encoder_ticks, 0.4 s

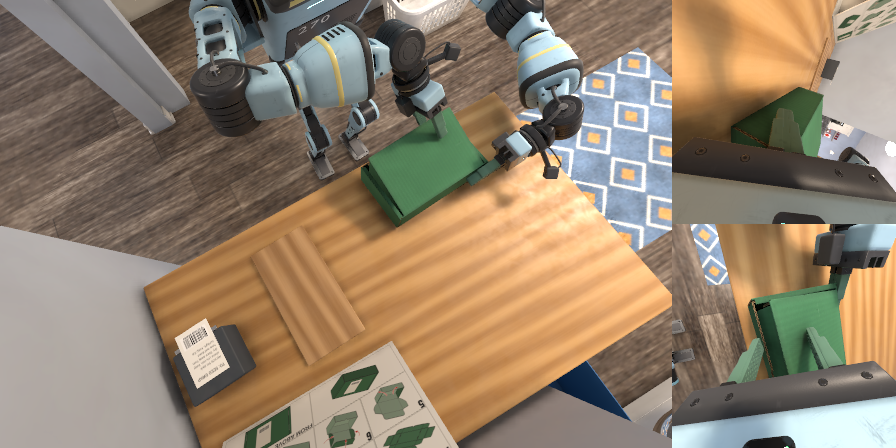R joints 137 18 -96 106 -101 68 -5, 525 32 958, 41 27 -87, 90 5 44, 61. L joints 102 24 -63 54 -55 68 16, 671 66 897, 2 -90 -43, 1 -43 90, 0. Torso joints 339. Base. Camera 788 -306 1581, -26 6 -96, 49 87 -8
3611,2257,960,3250,904,2826,1995,61,3210,2317,1332,2663,1425,2824,2226,0,339,0,0,2048

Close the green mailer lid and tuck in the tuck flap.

3592,2243,973,3172,1054,2852,1914,66,3211,2317,1332,2663,1425,2825,2227,0,338,0,0,2048
